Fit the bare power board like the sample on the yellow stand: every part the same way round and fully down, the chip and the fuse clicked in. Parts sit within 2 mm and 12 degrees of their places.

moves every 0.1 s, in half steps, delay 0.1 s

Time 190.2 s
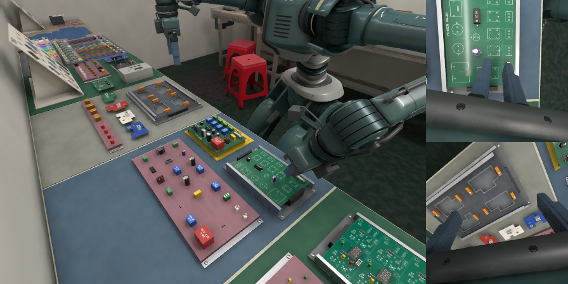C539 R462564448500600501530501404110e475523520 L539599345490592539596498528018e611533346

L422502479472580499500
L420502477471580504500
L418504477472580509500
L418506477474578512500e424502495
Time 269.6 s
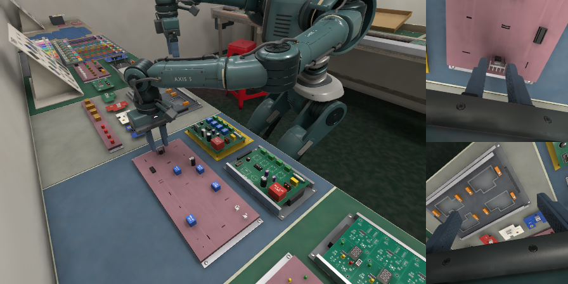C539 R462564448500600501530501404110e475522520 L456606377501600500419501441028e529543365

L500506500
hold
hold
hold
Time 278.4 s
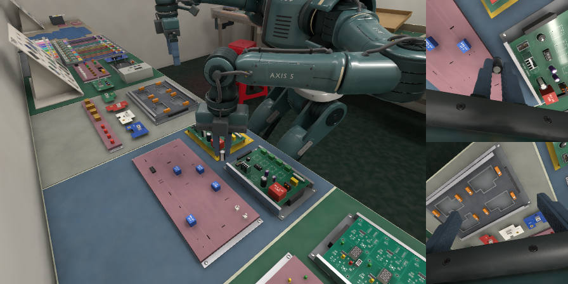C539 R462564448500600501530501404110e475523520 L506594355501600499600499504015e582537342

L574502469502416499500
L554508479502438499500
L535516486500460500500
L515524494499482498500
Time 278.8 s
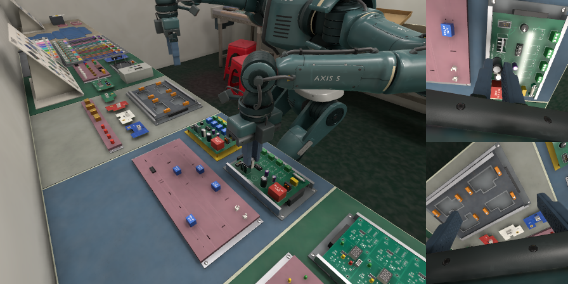C539 R463564448500600501530501404110e475523520 L520595349501600499583499555015e595536342

L503526498
L499528498500500500500
L499526498
L500516500
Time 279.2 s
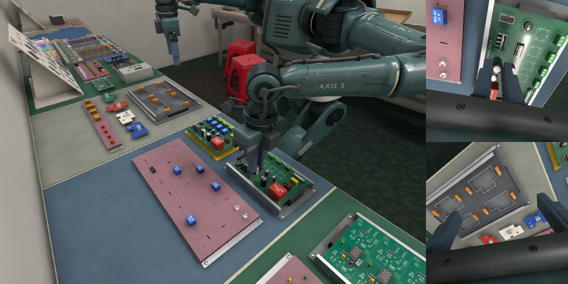C539 R462564448500600501530501404110e475523520 L521601348502600499581499559015e595537342

hold
hold
hold
L500500500498500501500
L500502500
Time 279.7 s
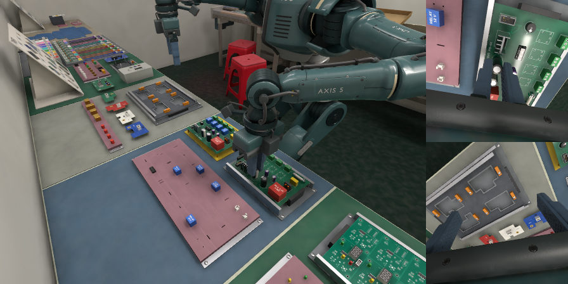C539 R462564448500600501530501404110e475523520 L521602349502600499581499559015e595537342

L500506500
L500508500
L500508500
L500506500
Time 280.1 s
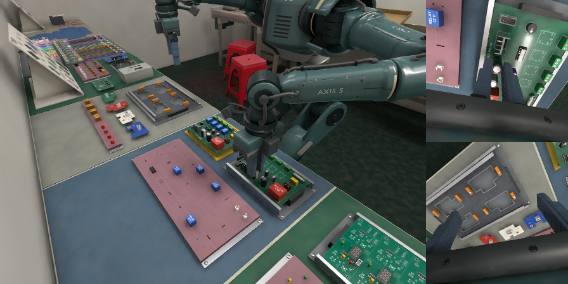C539 R462564448500600501530501404110e475523520 L521603349501600498581500559015e595537342

L500504500
hold
hold
L500500500500500500510
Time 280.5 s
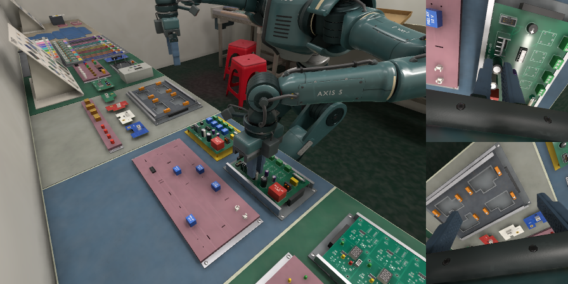C539 R462564448500600501530501404110e475523520 L521604349501600498581500559015e595537342

L500500500500500500508
hold
hold
L500498500
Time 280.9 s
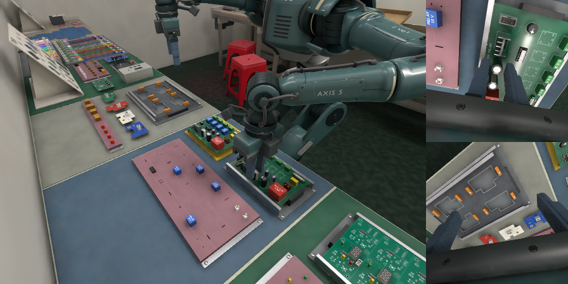C539 R462564448500600501530501404110e475523520 L521604349501600498581500559023e595537342

L501490502
L500480500
L499476498
L494480495
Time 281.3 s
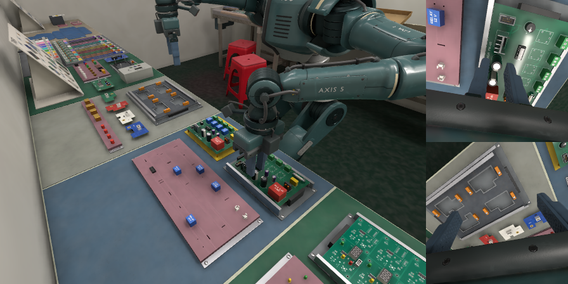C539 R462564448500600501530501404110e475523520 L521600349501600498581500559023e595536342

L478486484
L461492472
L443496461
L430498450e433500498
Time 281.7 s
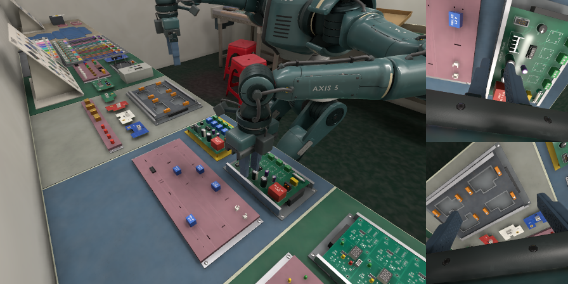C539 R462564448500600501530501404110e475523520 L514598343501600499581500559023e588537342

L423500445
L425500444
L425506444500500500500
L425510444
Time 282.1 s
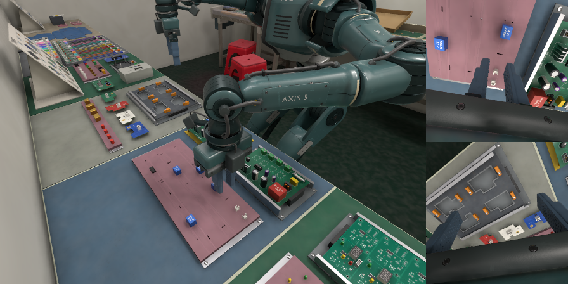C539 R462564448500600501530501404110e475523520 L498599331502600499581499559023e571538343

L429516449
L435522454
L454526465
L470524477
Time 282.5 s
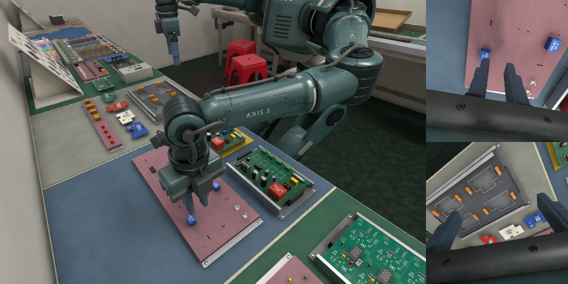C539 R462564448500600501530501404110e475523520 L484603321502600499581499559023e553541348

L486516488
hold
hold
hold
L500508500
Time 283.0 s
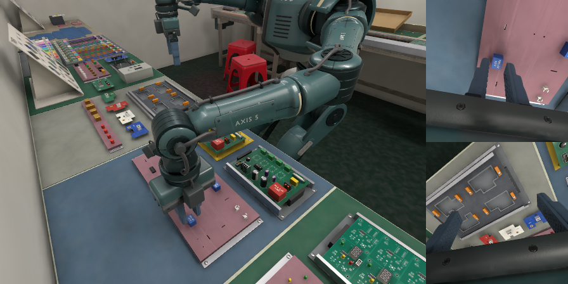C539 R462564448500600501530501404110e475523520 L483605320502600499581500559023e551542350

L498514501501500502500
L498514501
L500510500
L500506500
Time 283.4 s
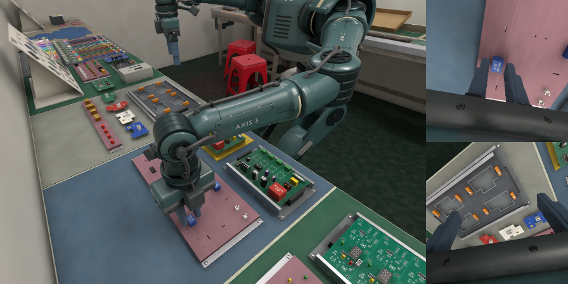C539 R462564448500600501530501404110e475523520 L483607320501600499581500559023e551543350

L500504500
hold
L500502500
hold
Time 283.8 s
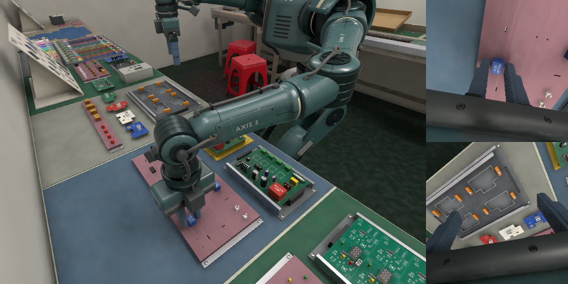C539 R462564448500600501530501404110e475523520 L483608320501600499581500559023e551543350

hold
L500500500500500500486
hold
hold
hold
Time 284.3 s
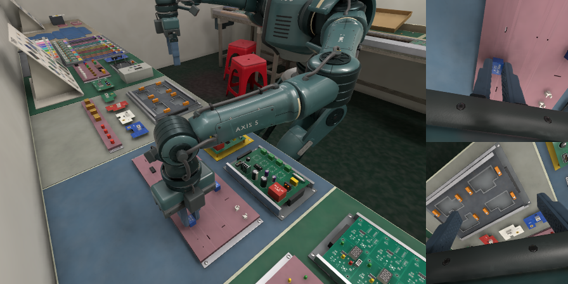C539 R462564448500600501530501404110e475523520 L483608320501600499581500559015e550543350

L500498500
L500486500
L503474500
L512466506500508500500
L524464512500520500500
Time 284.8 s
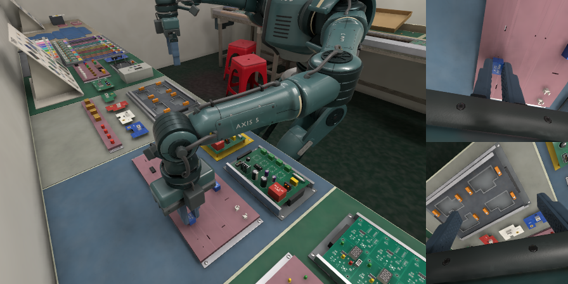C539 R462564448500600501530501404110e475523520 L483604320501600499581500559015e552541349

L548466524500538500500e566476471
L566468535502554499500
L583476543502564499500
L589482548502572499500
